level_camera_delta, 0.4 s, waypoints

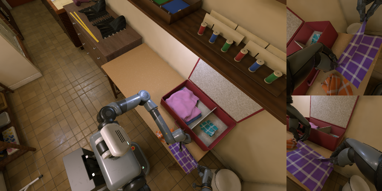R 407 1124 10, -14 88 45, 70 -23 68, 0, tips 18 42 124, 24 52 125, 6 42 122, -14 43 56. L 307 1133 187, -19 98 -4, -97 -19 -12, 0, tips 18 -43 123, 25 -59 123, 6 -49 125, -14 -43 56. Base. Camera 1218, 0 88 47, 100 0 0

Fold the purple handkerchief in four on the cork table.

R487514493502499486500t504535481i498478490m500490493r500500500 L490507494500501507500t504468483i499512495m500518489r500500500 B500500500
